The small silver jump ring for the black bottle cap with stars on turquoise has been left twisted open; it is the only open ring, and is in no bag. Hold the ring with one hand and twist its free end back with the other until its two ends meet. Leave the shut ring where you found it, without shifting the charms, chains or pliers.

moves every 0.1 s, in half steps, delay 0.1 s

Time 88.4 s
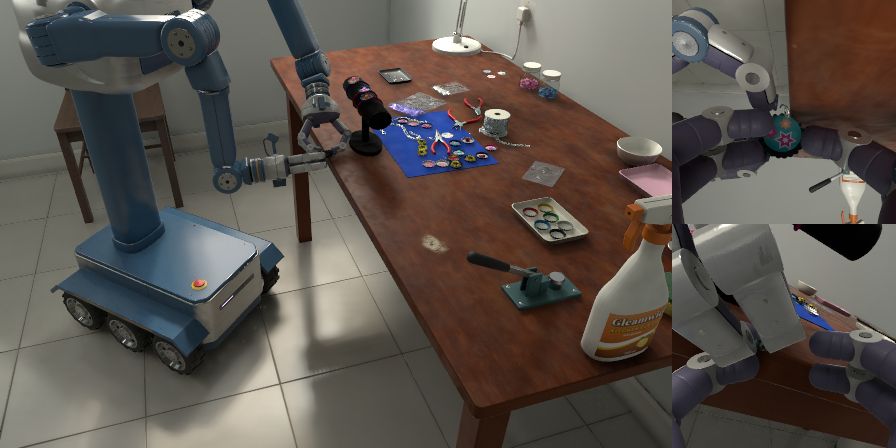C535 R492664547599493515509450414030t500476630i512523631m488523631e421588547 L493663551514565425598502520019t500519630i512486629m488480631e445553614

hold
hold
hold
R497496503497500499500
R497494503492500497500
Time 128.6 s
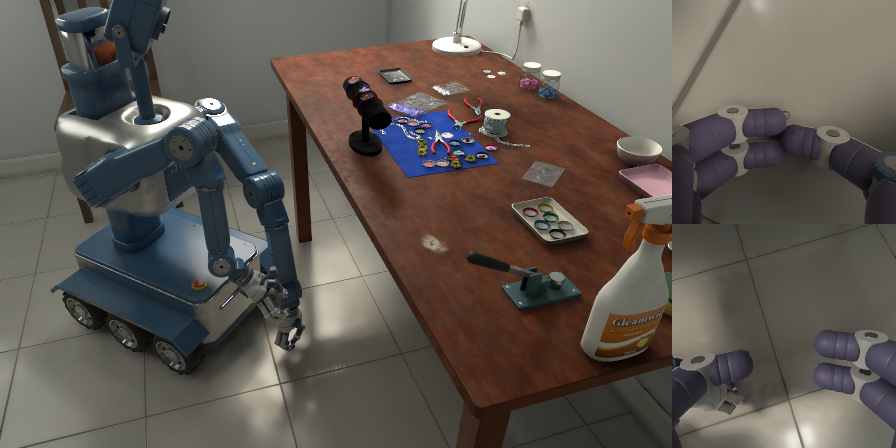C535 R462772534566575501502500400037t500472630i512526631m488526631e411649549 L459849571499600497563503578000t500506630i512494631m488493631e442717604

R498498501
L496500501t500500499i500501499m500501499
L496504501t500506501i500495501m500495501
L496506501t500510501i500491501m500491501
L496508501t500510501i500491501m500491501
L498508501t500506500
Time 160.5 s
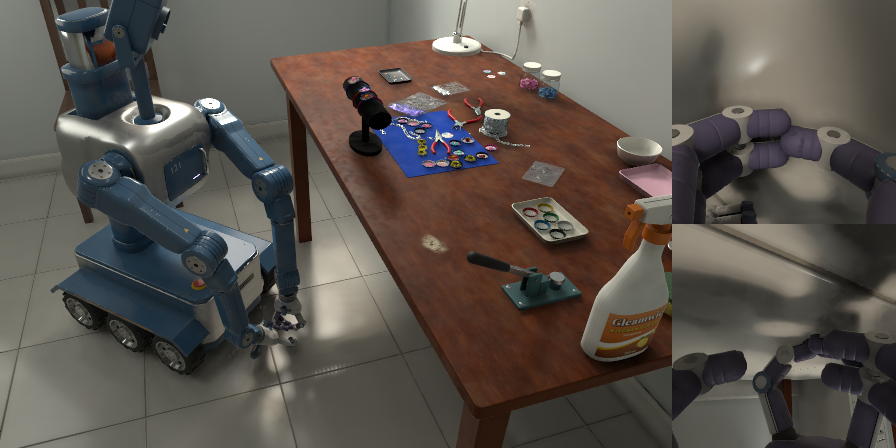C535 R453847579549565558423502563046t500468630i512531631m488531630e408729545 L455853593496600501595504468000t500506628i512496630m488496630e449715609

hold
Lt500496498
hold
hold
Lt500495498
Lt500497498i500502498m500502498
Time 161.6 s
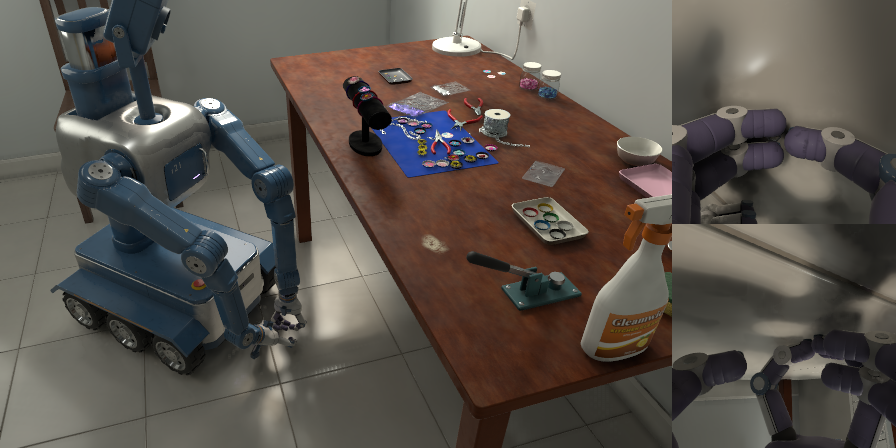C535 R453847579549565558423502563046t500468630i512531631m488531630e408729545 L455853593496600501595504468003t500511628i512491630m488491630e449715608

Lt500503500
L493498505t500501500
L491498505
L489498506
L489498506
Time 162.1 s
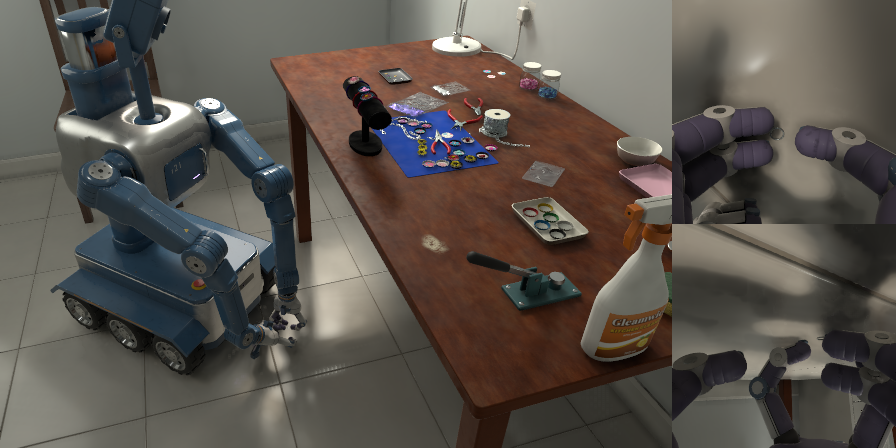C535 R453847579549565558423502563046t500468630i512531631m488531630e408729545 L454853593496600501595504468012t500516629i512486631m488486631e449714608

L492498507
L494500507
L496504506
hold
hold
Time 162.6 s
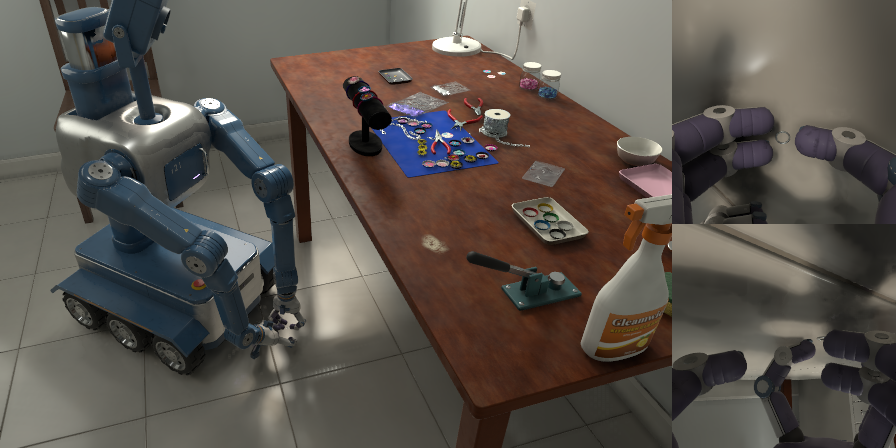C535 R453847579549565558423502563046t500468630i512531631m488531630e408729545 L454853594496600500595504468012t500515629i512486631m488486631e449714608

L493500505
L494498507
Lt500497499i500503499m500503499
L493500505t500494498i500505498m500505498
Lt500493497i500506497m500506497
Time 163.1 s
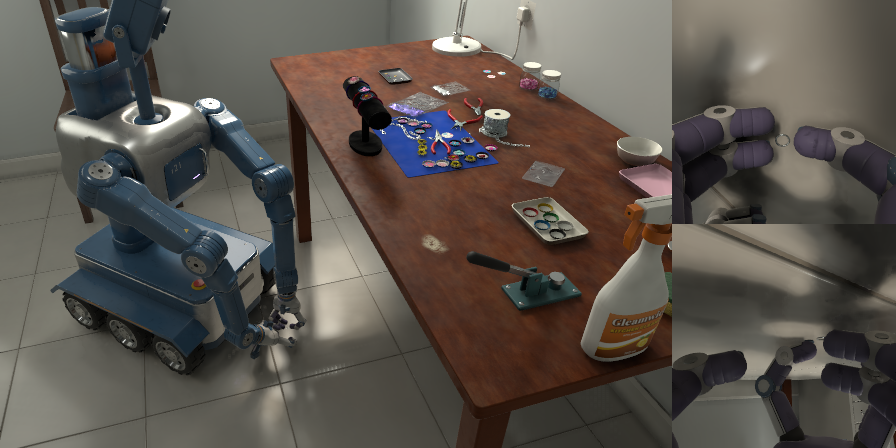C535 R453847579549565558423502563046t500468630i512531631m488531630e408729545 L454853594496600501595504468010t500514628i512487630m488487630e449714608

Lt500494497i500505497m500505497
Lt500497499i500503499m500503499
Lt500504503i500497502m500497502
Li500496503m500496503
Lt500505503
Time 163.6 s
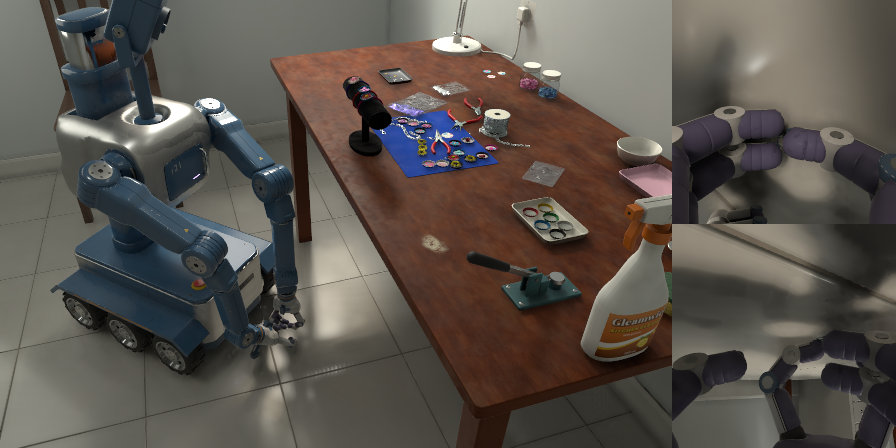C535 R453847579549565558423502563046t500468630i512531631m488531630e408729545 L454853594496600501595504468001t500509627i512491629m488491629e449715609

hold
L497500503t500503502
hold
hold
Lt500502502
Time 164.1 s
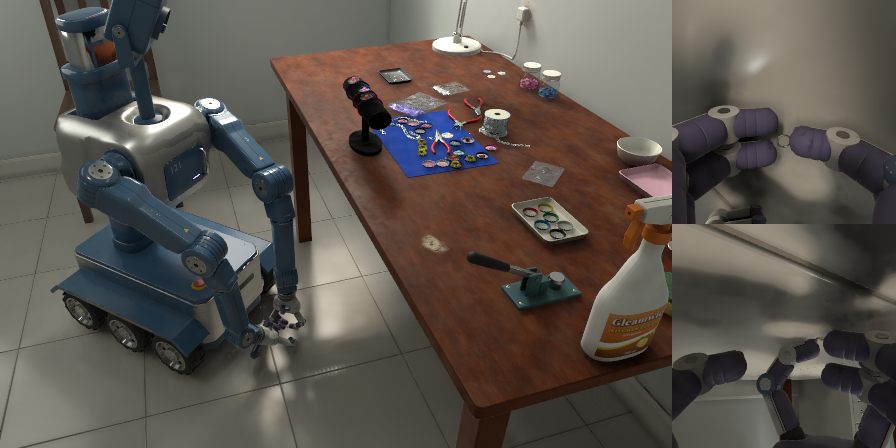C535 R453847579549565558423502563046t500468630i512531631m488531630e408729545 L454853594496600501595504468007t500512628i512488630m488488630e449715609

Lt500503502
Lt500500501i500501500m500501500
Lt500497499i500503499m500503499
Lt500494497i500505497m500506497
Lt500493497i500506497
Lm500505498
Li500503499m500503499
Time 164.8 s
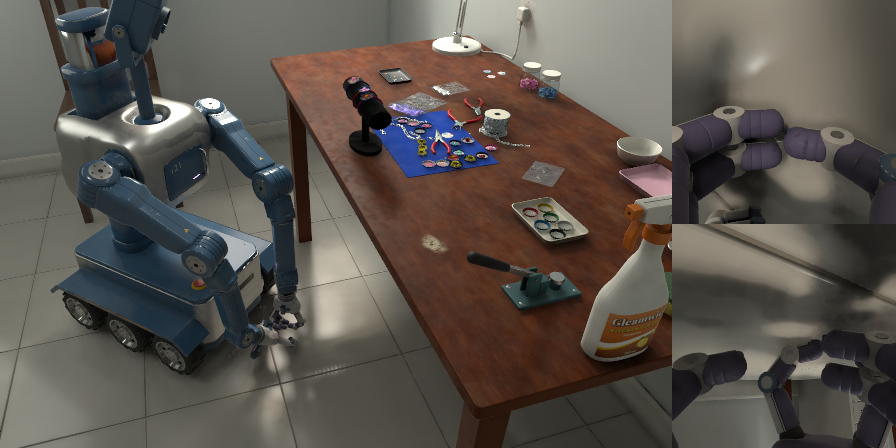C535 R453847579549565558423502563046t500468630i512531631m488531630e408729545 L454854594496600501595504468000t500507626i512492628m488493628e449715609

Lt500505504i500497503m500497503
hold
hold
L493496503t500503502
L493492503t500503502i500498501m500498501
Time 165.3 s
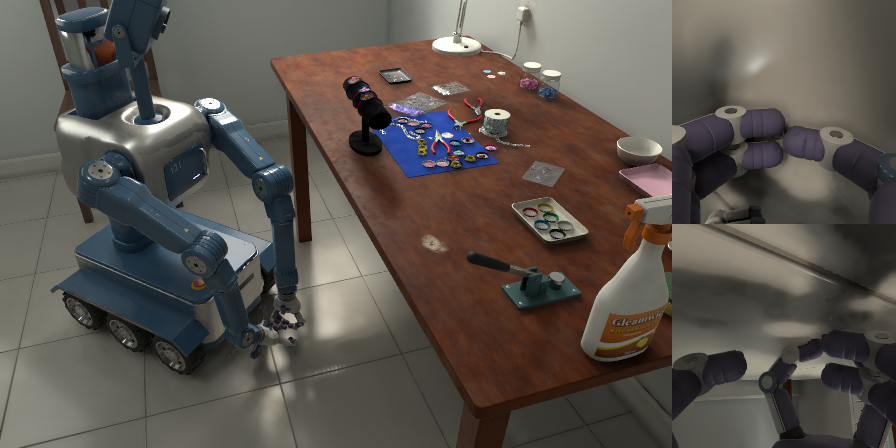C535 R453847579550565558423502563046t500468630i512531631m488531630e408729545 L454853594496600501595504468000t500509628i512492630m488492630e449715609

L494488502
L494486502
L495484504t500500499
L495482504
L495486504
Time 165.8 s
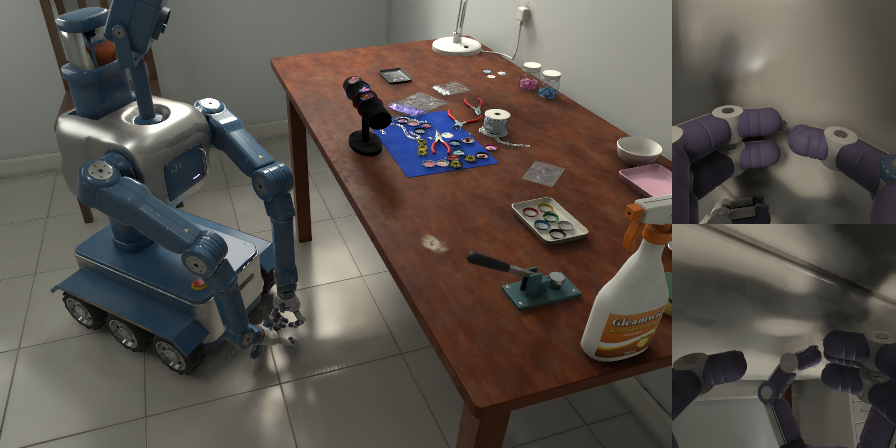C535 R453847579549565558423502563046t500468630i512531631m488531630e408729545 L454851594496600501595504468004t500511630i512490631m488490631e449712608

hold
hold
L494500502
R496496501500498500500 L493500505t500503501i500497500m500497500
R491496505500488500500 L492504512501500497500
R486496509499476498500 L489506517500500496500
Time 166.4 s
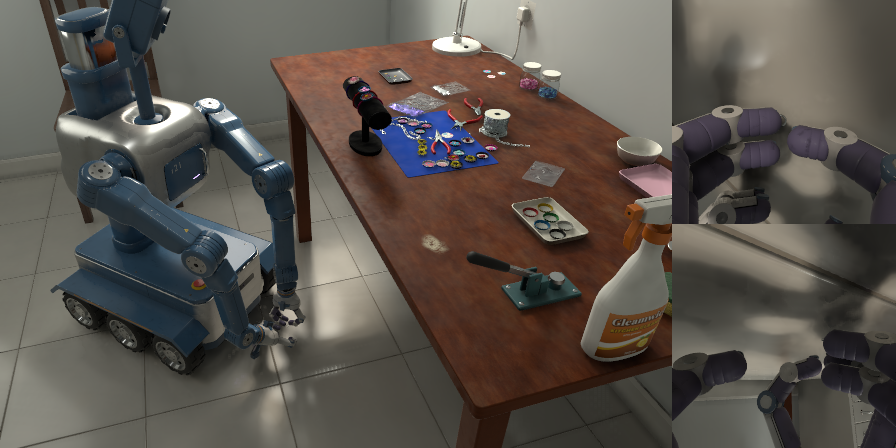C535 R453847579549565558422502563046t500468630i512531631m488531630e408729545 L454849594496600501595504468004t500511629i512490631m488490631e449710607

R485498510500472500500 L488510513t500501500
R485498510500470500500 L489510511
R485496510500470500500 L488510509
R485496510500470500500 L490506508
R488496509500482500500 L489502506
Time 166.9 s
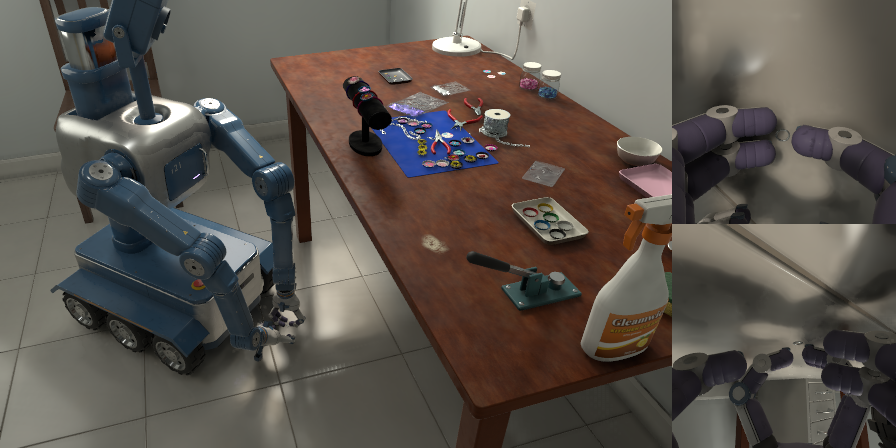C535 R450847582534564568410503542046t500468630i512531631m488531630e407731544 L454852596498600501595503468009t500514630i512487631m488488631e449713608

R493496505
hold
hold
L491496510499500498500
L489494511499500496500
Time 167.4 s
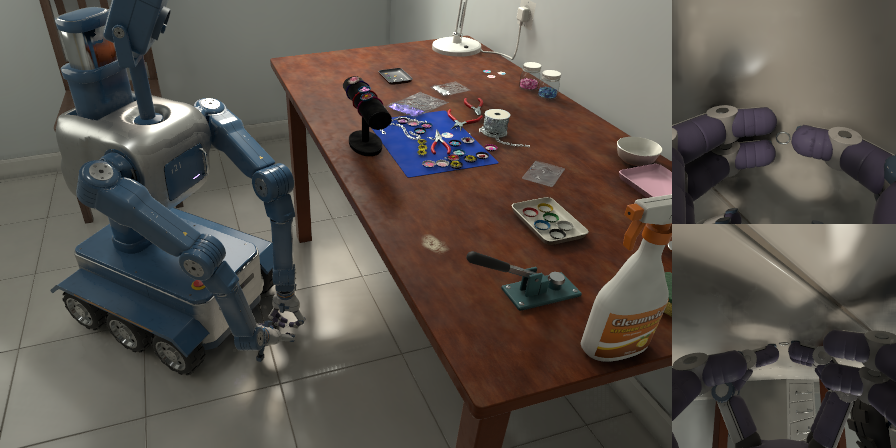C535 R448848583528565571406502535046t500468630i512531631m488531630e407732545 L454853596498600501595502468009t500514630i512487631m488487631e449714608

L489496511
hold
hold
hold
L488498509
hold
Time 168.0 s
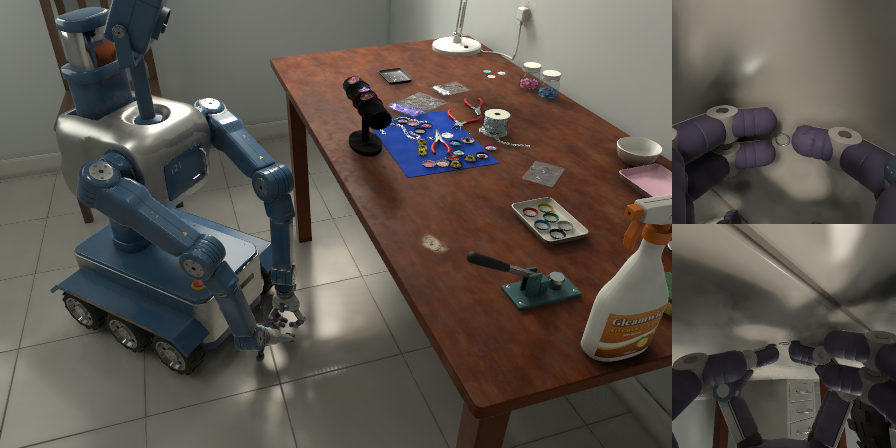C535 R448848583528565571406502535046t500468630i512531631m488531630e407732545 L454853596499600500595501468009t500514630i512487631m488487631e449714608

hold
Lt500495500i500505500m500505500
hold
Lt500495500i500505500m500505500
Lt500501500i500505500m500501500
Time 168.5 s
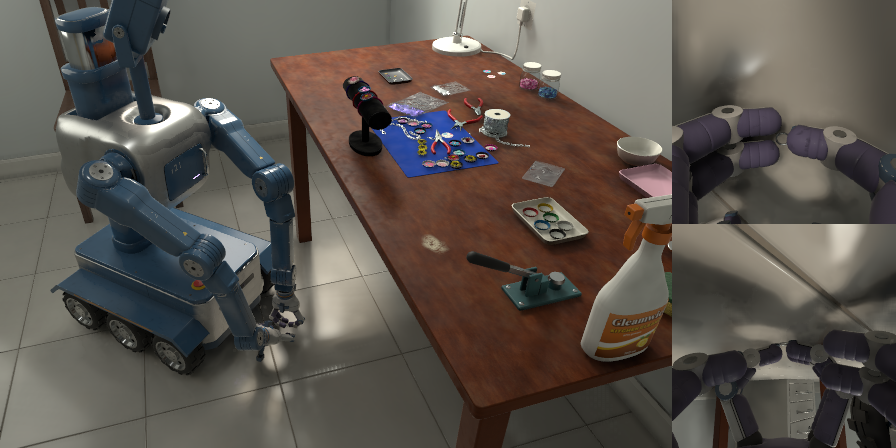C535 R448848583528565571406502535046t500468630i512531631m488531630e407732545 L454853596499600500595501468003t500510630i512491631m488490631e449714608

Lt500500499i500500499m500502499
hold
Lt500498499i500499499m500502499
hold
hold
hold
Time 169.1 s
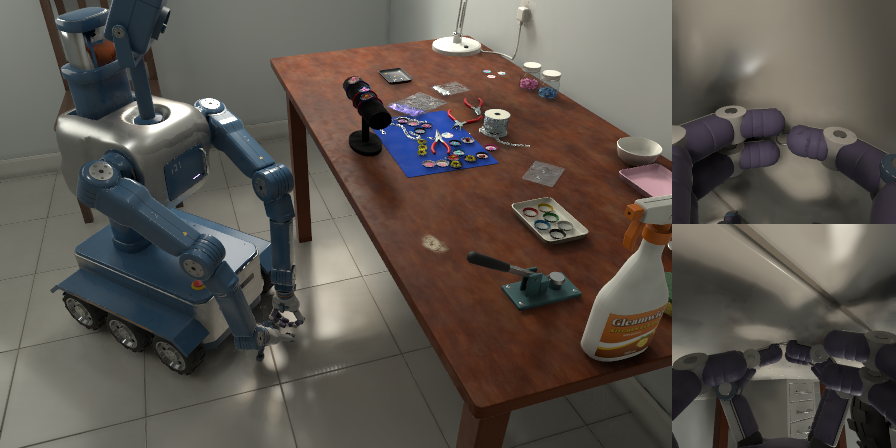C535 R448848583528565571406502535046t500468630i512531631m488531630e407732545 L454853596499600500595501468002t500510629i512492630m488490631e449714608

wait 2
L489496511
L489494511
L489492511
L488490509
L488488509
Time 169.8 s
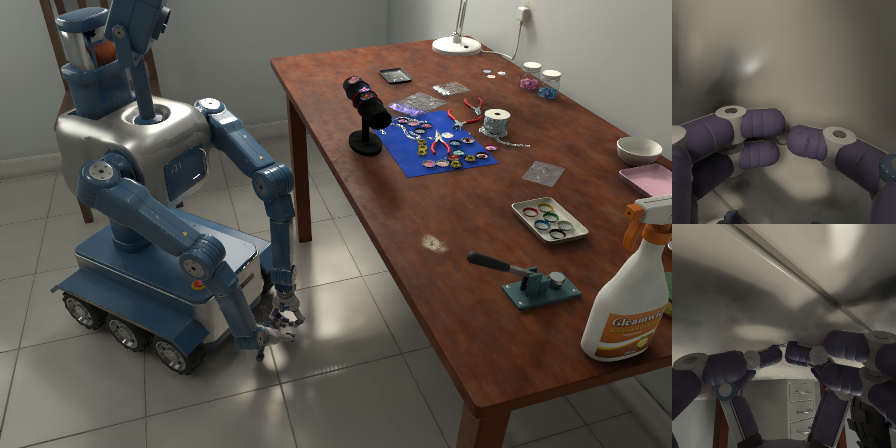C535 R448848583528565571406502535046t500468630i512531631m488531630e407732545 L454853596499600500595501468002t500510629i512492630m488490631e449714608

L488486509
hold
hold
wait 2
R496490501 L489492511
R496484501e488508502 L489486511e500500504
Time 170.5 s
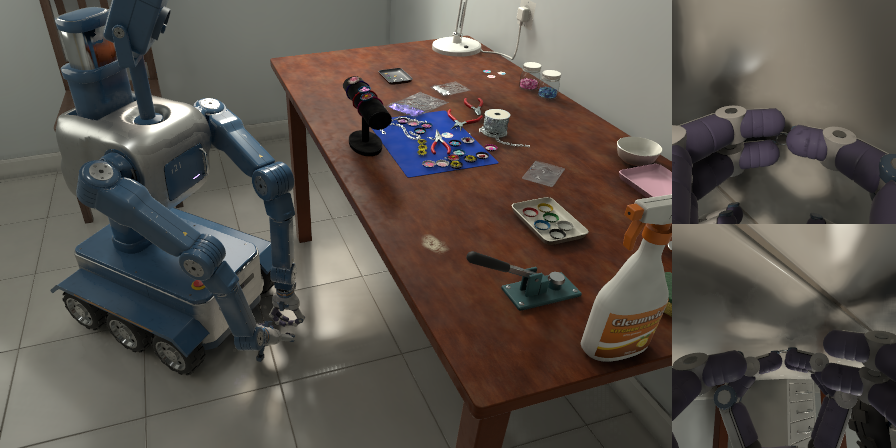C535 R448848583528565571406502535046t500468630i512531631m488531630e407732545 L454851596499600500595501468002t500510629i512492630m488490631e449712608

R498478501e486502503 L489478511e500492504
R498470501e486496503 L487470511e500486504
R496464501e488488502 L486464509e500480504
R496456501e488480502 L486458509e499472503
R496450501e490472502 L487452511e499466503
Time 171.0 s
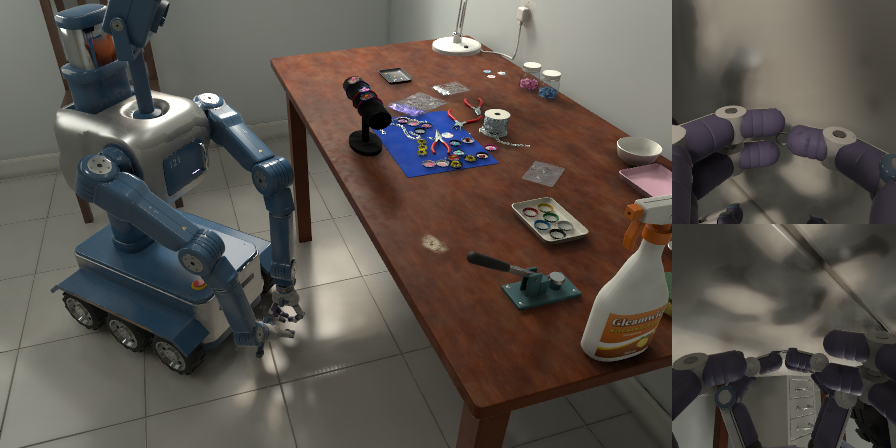C535 R448842583528564571406502535046t500468630i512531631m488531630e407727545 L454846596499600500595501468002t500510629i512492630m488490631e449707608

R497444503e494466502 L487446511e501460502
R497436503e498456501 L487436511e500452500
R496440501e494462500 L485442512e501456502
R496446501500498500500e490470502 L487448511e500462504
R496448501e488472502 L485448512e500464504
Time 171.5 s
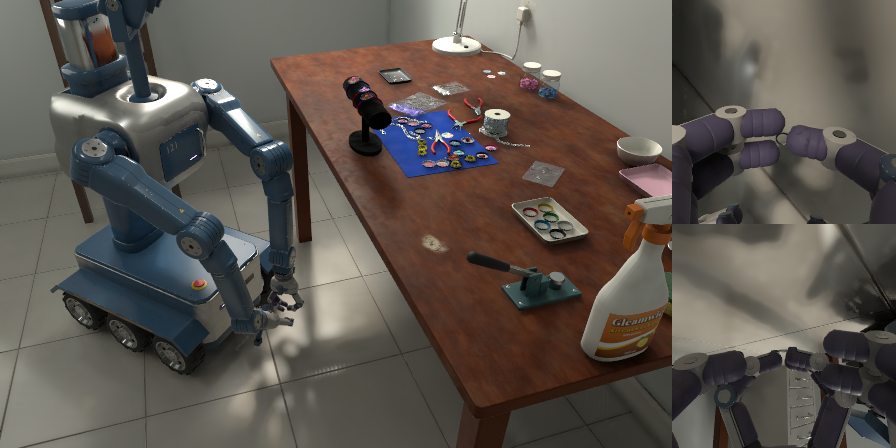C535 R448829583528565571406502535046t500468630i512531631m488531630e408712544 L454832596499600501595501468002t500510629i512492630m488490631e449693607

R496448501e488472502 L485448512e500464504
R496446501e490470502 L485446512e500462504
R496448501e490472502 L485448512e501464504
R497448503e490470502 L487446511e501462504
R497452503e488476502 L486452514e500466506
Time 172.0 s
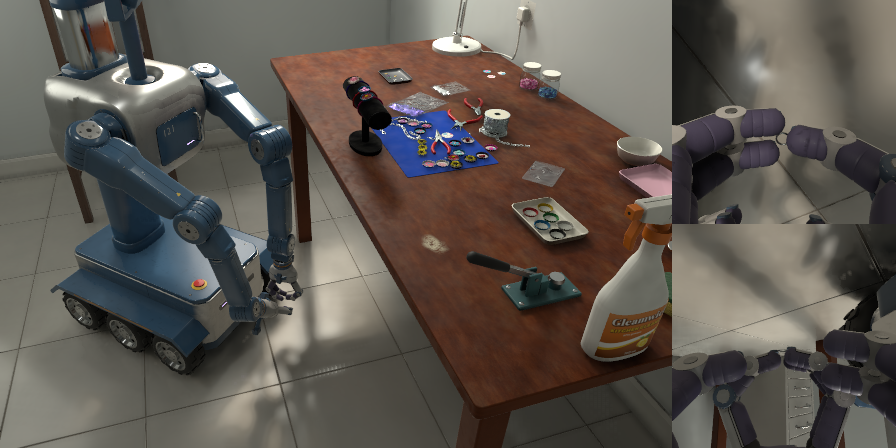C535 R448816583528565571406502534046t500468630i512531631m488531630e408700544 L454820596499600501595501468002t500510629i512492630m488490631e449681607

R496450501e490474502 L486450514e501466504
R496452501e490476502 L484452515e500468504
R498452501e488478502 L483454513e500468504
R497448503e488474502 L483450513e500466504
R496446501e490470502 L484446515e501462504
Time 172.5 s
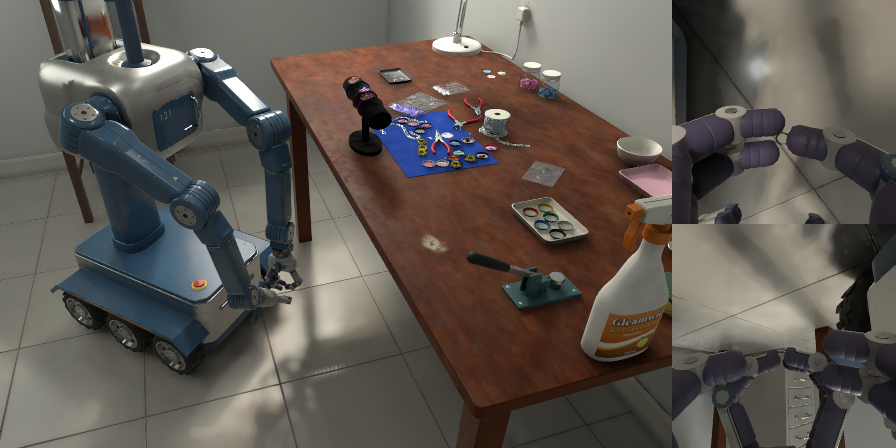C535 R448805583528565571406502534046t500468630i512531631m488531630e408689544 L454809596499600501595501468002t500510629i512492630m488490631e449669607

R496448501e488472502 L484448515e502464506
R496448501e488474502 L484448515e502464506
R495448504e488474502 L484448515e502464506
R497448503e490472502 L484446515e501462504
R496450501e488476502 L482450515e502466506
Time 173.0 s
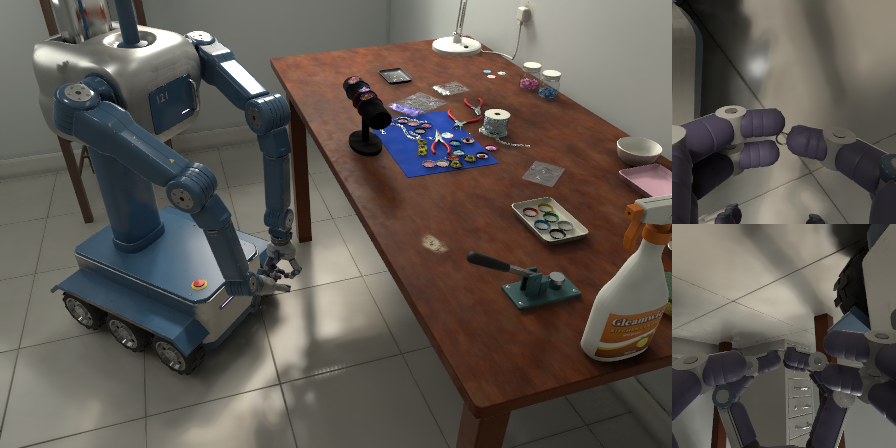C535 R448793583528565571406502534046t500468630i512531631m488531630e408676544 L454796596499600501595501468002t500510629i512492630m488490631e449657607

R496450501e487476501 L482450515e500466506
R494448502e490472502 L482448515e502464506
R497446503e490472502 L484448515e501462504
R497448503e488474502 L482448515e502464506
R496450501e486476503 L483450517500500500500e502464506
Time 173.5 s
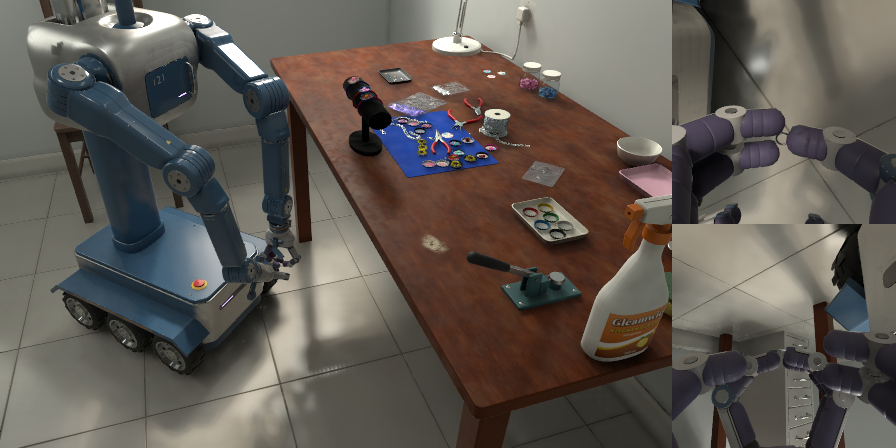C535 R448781583528565571406502534046t500468630i512531631m488531630e408664544 L454784596499600501595501468002t500510629i512492630m488490631e449645607

R494450502e487474501 L482448515e502464506
R496446501e490472502 L482446515e501462504
R497446503e490472502 L480448516e501464504
R497448503e488476502 L482450515e502466506
R495452504502500499500e485478501 L480452516e502466506
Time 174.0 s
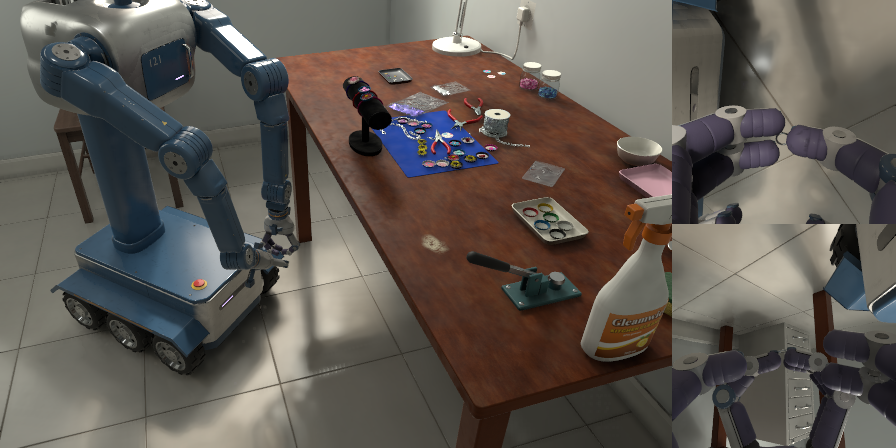C535 R448768583528565571406502534046t500468630i512531631m488531630e408652544 L454772596498600501595502468002t500510629i512492630m488490631e449633607

R494450502e487478501 L483450517e502466506
R494456502e485482501 L480456516e500470506
R496462501e482490505 L480464516e501480508
R495470504e479498506 L480470516e499486509
R495476504e482504505 L483478517e501492508
